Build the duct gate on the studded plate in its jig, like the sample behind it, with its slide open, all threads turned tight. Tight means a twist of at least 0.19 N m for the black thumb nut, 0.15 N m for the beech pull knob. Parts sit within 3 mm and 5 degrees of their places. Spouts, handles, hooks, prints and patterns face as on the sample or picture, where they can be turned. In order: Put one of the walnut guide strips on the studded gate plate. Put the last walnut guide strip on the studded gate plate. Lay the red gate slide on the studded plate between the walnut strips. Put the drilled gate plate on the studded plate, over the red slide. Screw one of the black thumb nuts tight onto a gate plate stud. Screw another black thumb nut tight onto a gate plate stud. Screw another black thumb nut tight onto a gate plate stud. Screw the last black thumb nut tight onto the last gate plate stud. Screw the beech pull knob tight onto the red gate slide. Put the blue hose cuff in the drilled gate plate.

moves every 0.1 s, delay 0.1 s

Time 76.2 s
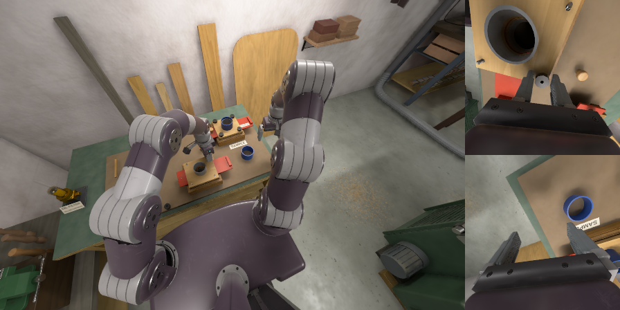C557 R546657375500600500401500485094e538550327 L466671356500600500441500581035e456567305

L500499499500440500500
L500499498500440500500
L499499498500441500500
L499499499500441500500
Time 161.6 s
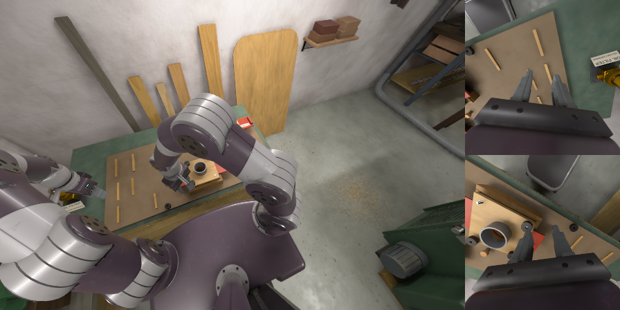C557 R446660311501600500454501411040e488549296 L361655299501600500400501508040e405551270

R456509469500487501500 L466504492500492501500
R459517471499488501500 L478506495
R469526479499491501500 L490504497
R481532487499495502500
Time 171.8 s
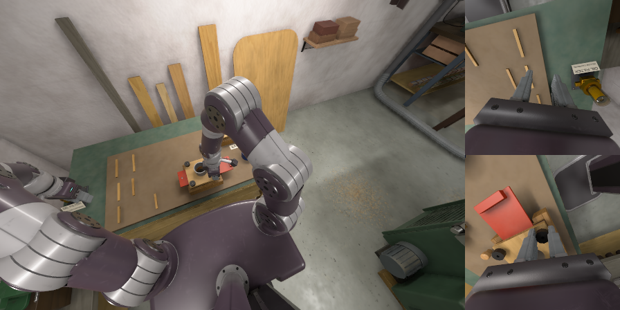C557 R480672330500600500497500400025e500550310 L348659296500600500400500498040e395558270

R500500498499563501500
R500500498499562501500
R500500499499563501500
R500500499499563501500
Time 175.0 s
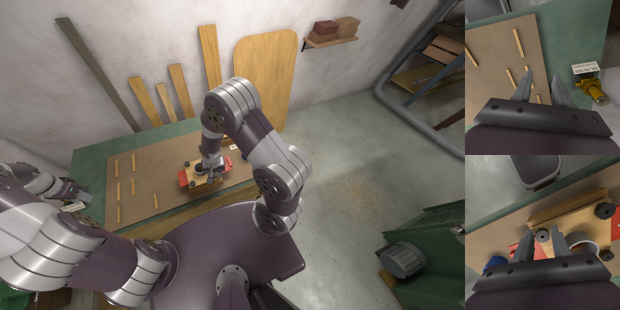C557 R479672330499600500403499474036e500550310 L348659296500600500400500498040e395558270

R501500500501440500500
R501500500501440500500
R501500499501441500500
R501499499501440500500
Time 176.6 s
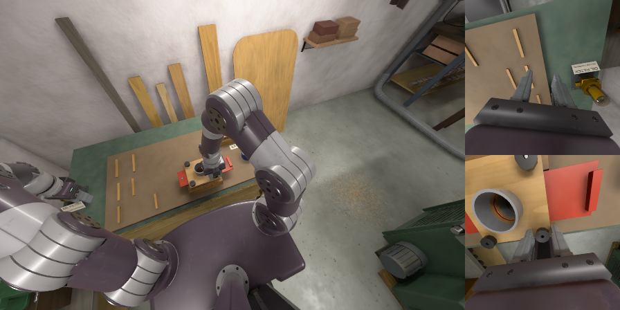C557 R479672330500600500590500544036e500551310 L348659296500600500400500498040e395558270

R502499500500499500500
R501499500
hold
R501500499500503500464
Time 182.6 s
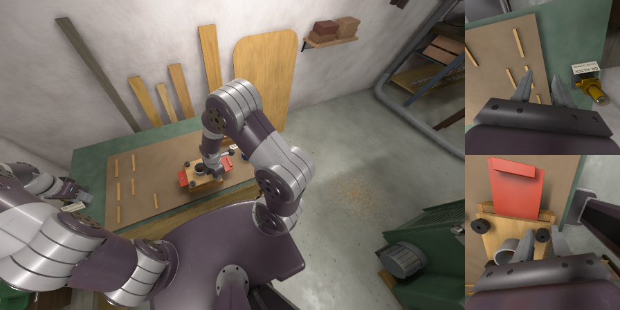C557 R479672330499600499574500433036e500551310 L348659296500600500400500498040e395558270

R501499499501441500500
R501499500501442501500
R501499500501447501500
R501500500500457500500
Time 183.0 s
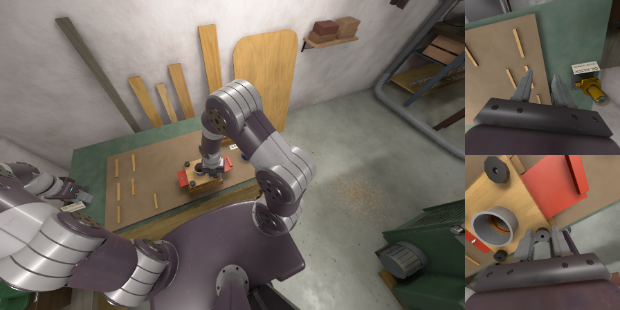C557 R479672330499600500599501512036e500551310 L348659296500600500400500498040e395558270

R501500499500474500500
hold
hold
hold
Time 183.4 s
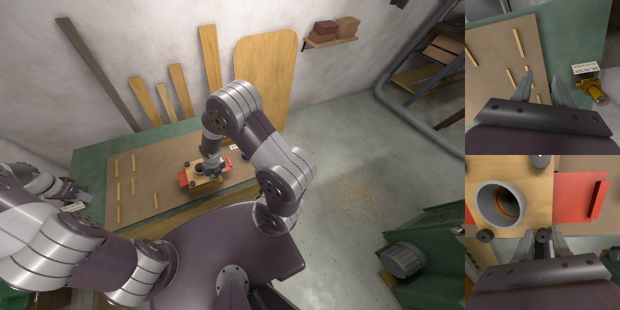C557 R479672330499600499586501551036e500551310 L348659296500600500400500498040e395558270

R502499500500517500464
R501499500500535500500
R501499499500549500500
R501499499499556500500
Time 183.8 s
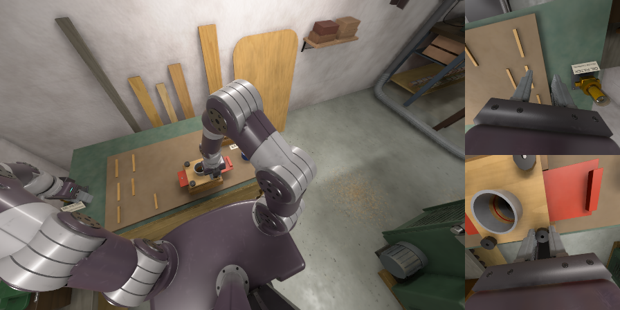C557 R479672330499600500596501530026e500551310 L348659296500600500400500498040e395558270

R501499500499559500500
R501499500499560500500
R501499499499560500500
R501499499498560500500
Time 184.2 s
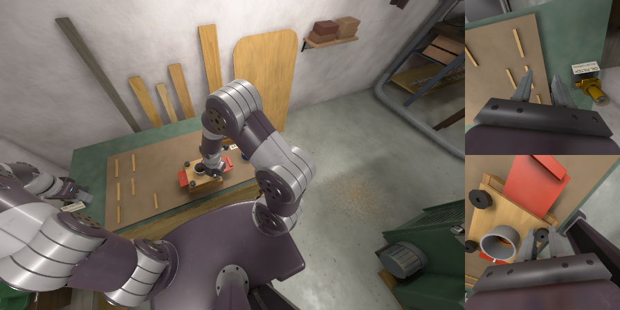C557 R479672330499600500587501450026e500551310 L348659296500600500400500498040e395558270

R501499499498559500500
R501499499498560500500
R501500499498560501500
R502500499498560501500
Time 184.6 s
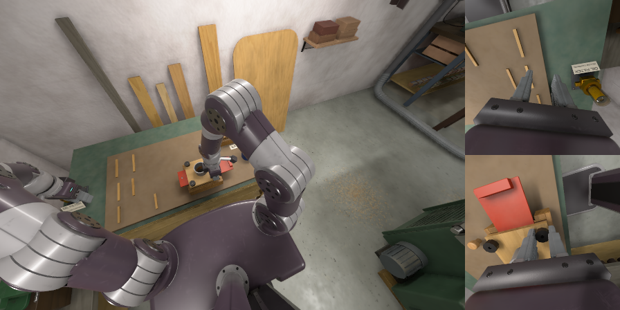C557 R479672330500600501519501402026e500551310 L348659296500600500400500498040e395558270

R502499499498560501500
R501499499498560501500
R501499499498560501500
R501499498498560501500
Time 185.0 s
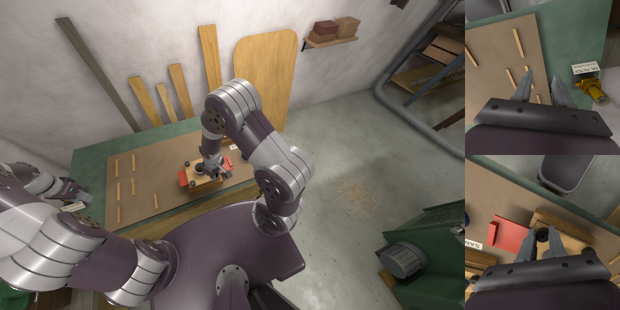C557 R480672330500600501438500422026e500551310 L348659296500600500400500498040e395558270

R501499498498560501500
R501499499498559501500
R500499499499560501500
R500499499499560501500
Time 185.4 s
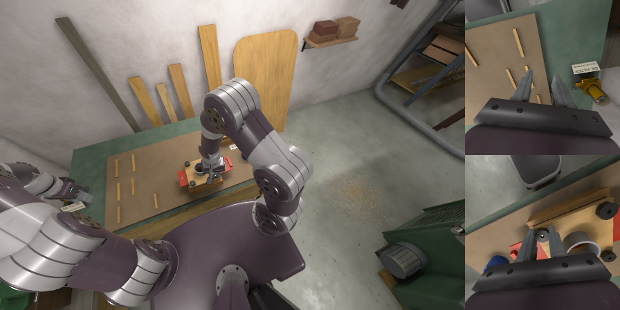C557 R480672330500600500400500496026e499551310 L348659296500600500400500498040e395558270

R500499499499560502500
R500499499500560502500
R500499499500560501500
R500499499500559501500
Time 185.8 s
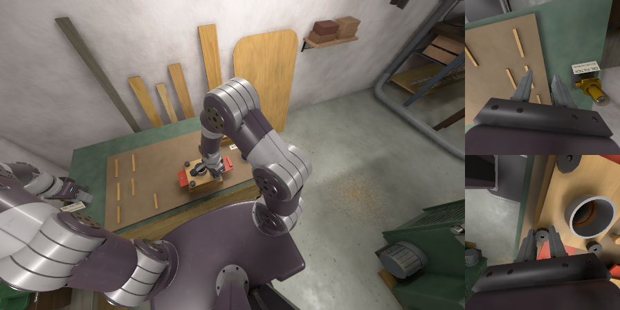C557 R480672330501600499432501574026e499551310 L348659296500600500400500498040e395558270

R501499499500559502500
R501499499500558501500
R501499499500553501500
R501499499500544500500
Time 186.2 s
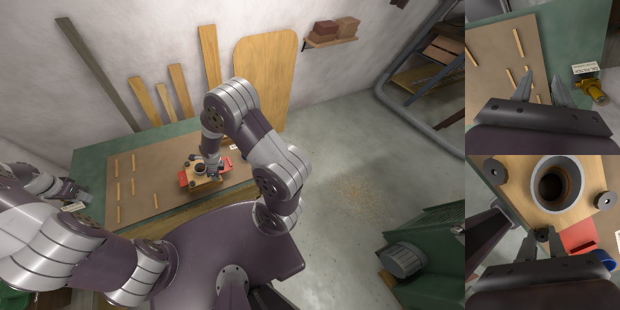C557 R479672330500600499511501599026e499551311 L348659296500600500400500498040e395558270

R501499500500526500500
hold
hold
hold
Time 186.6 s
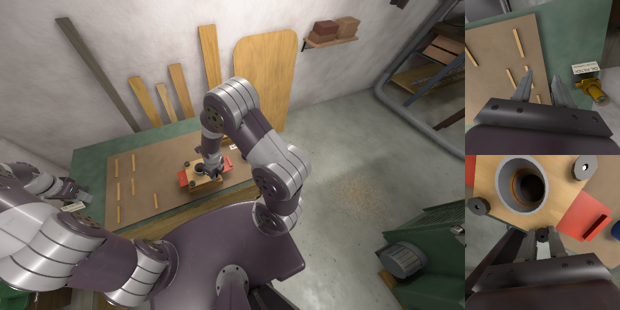C557 R479672330500600499550501587026e499551311 L348659296500600500400500498040e395558270

R501499499500483500510
R501499499500465501509
R501499499501451501500
R502499500501445500500
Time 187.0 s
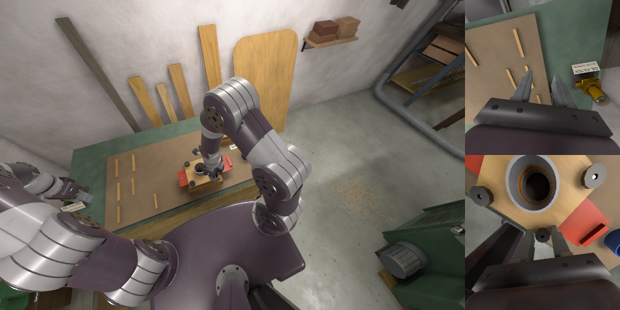C557 R479672330499600499528501596035e499551311 L348659296500600500400500498040e395558270

R502499499501441500500
R501500499501441500500
R501500499501440500500
R501499500500440500500
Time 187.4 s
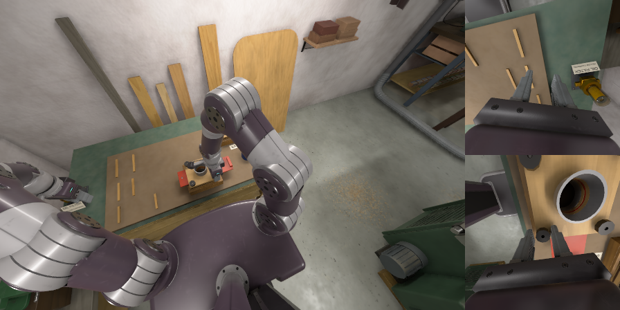C557 R479672330499600500449500586035e499551310 L348659296500600500400500498040e395558270

R501499500500440500500
R501499500501441501500
R501499499501441501500
R502500499501441500500
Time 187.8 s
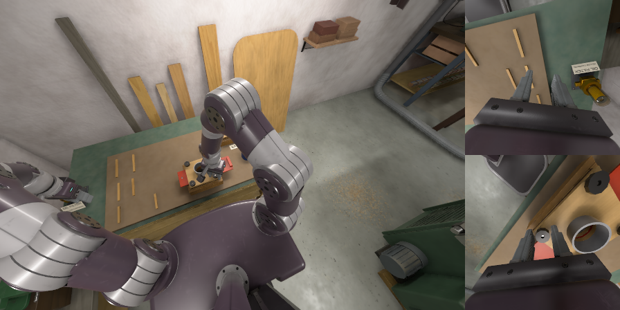C557 R479672330499600500401499517035e500551310 L348659296500600500400500498040e395558270

R501500499501440500500
R501499500501440500500
R501499500501440500500
R501499500501440500500
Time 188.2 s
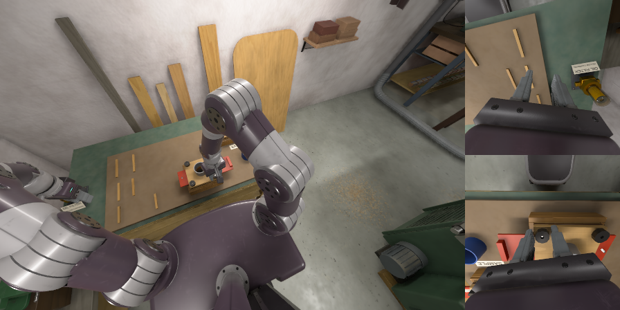C557 R479672330499600500423499437035e500551310 L348659296500600500400500498040e395558270

R501499499501440500500
R502499499501440500500
R502500499501441500500
R501500500501441500500
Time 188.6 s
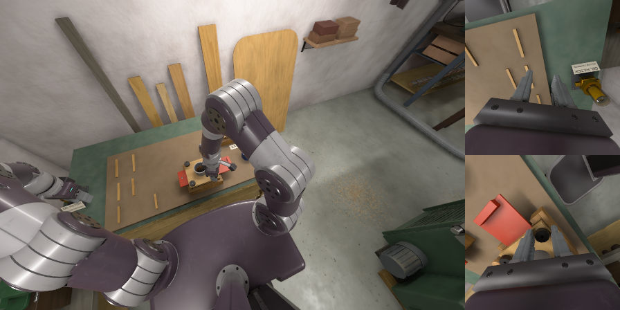C557 R479672330499600500498500400035e500551310 L348659296500600500400500498040e395558270

R501499500501441500500
R501499500501441500500
R501499499500440500500
R501500499500440500500
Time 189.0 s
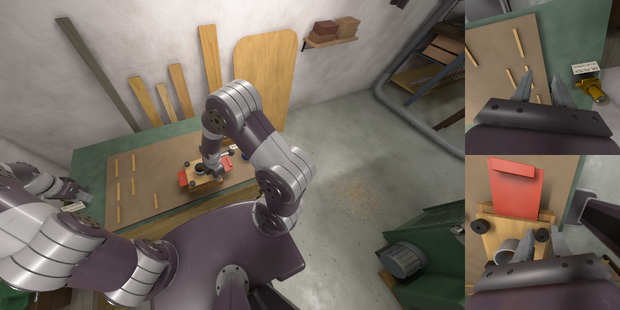C557 R479672330499600500574500433035e500551310 L348659296500600500400500498040e395558270

R502500500501441501500
R502499500501441501500
R502499499501447500500
R501499499501457500500
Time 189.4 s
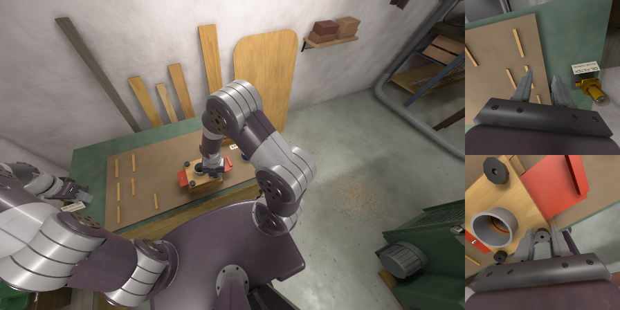C557 R479672330499600499599501512035e500551310 L348659296500600500400500498040e395558270

R501499499500475500500
R501499500500490500500
hold
hold
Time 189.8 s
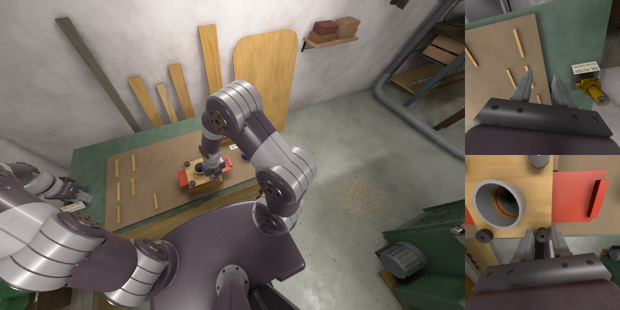C557 R479672330500600499586500551035e500552309 L348659296500600500400500498040e395558270

R501500499500518501465
R501500499500535501500
R501499499499549500500
R501499499499555500500
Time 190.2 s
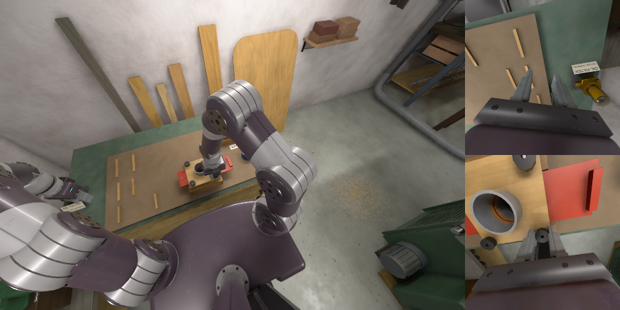C557 R479672330499600500596501529026e500552309 L348659296500600500400500498040e395558270

R501499499499559500500
R502499499499560500500
R502499499499560500500
R501499499498560500500
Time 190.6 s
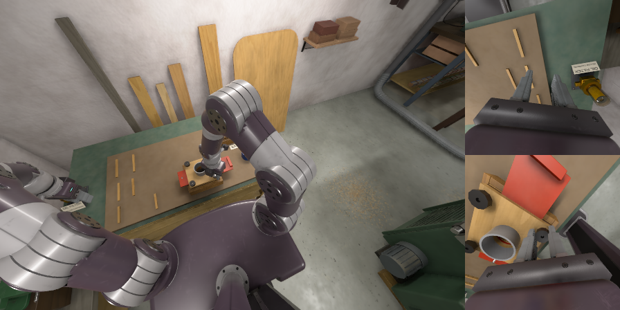C557 R479672330499600500587501450026e500551309 L348659296500600500400500498040e395558270

R501499499498560500500
R501499499498560501500
R501500499498560501500
R501499499498560501500
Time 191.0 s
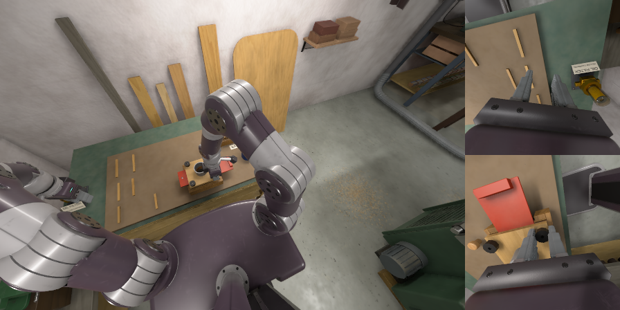C557 R479672330500600501519501402026e500551310 L348659296500600500400500498040e395558270

R501499499498560500500
R501499499498560501500
R501500499498560501500
R501499499498560501500
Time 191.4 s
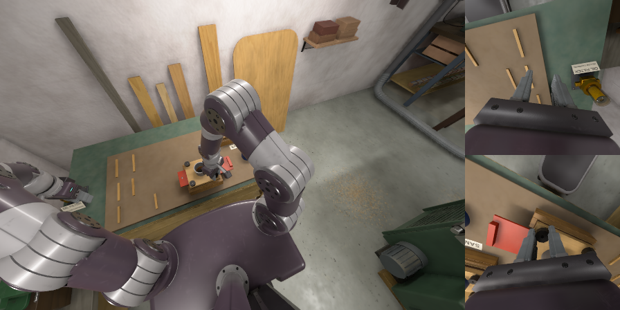C557 R479672330500600501438501422026e500551310 L348659296500600500400500498040e395558270

R501499499498560501500
R501499499498560501500
R501499499499560501500
R501499499499560501500
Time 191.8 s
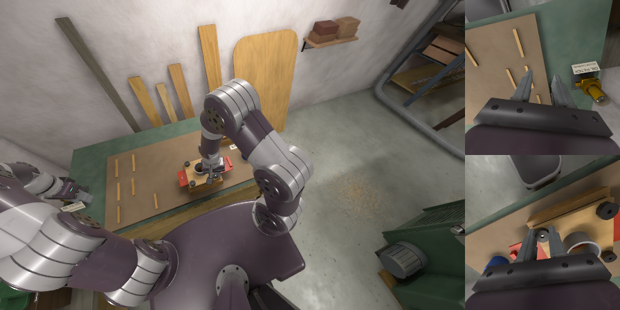C557 R480672330500600500400500497026e499551310 L348659296500600500400500498040e395558270

R501499499499560502500
R501499499500560502500
R501499499500559501500
R500499499500560501500
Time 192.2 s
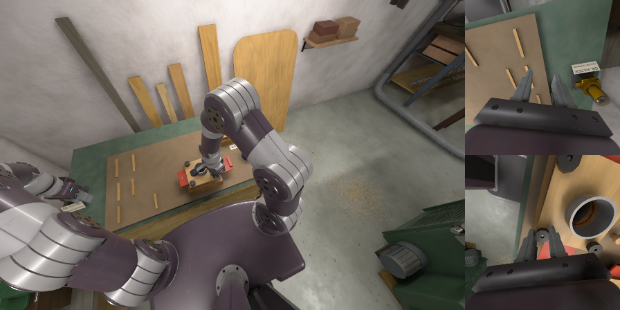C557 R480672330500600499432501574026e499551310 L348659296500600500400500498040e395558270

R501499499500560501500
R501499499500559501500
R501499499500552501500
R501499499500543501500
